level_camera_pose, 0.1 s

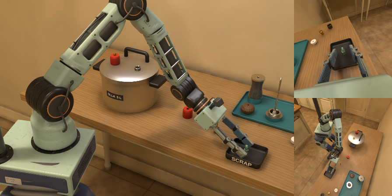R 317 879 1068, 71 55 -44, -53 0 -85, 50. Camera 919, 0 54 84, 100 1 0
R579720517571555456447500415050

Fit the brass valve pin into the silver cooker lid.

R577715519571555456447500415050
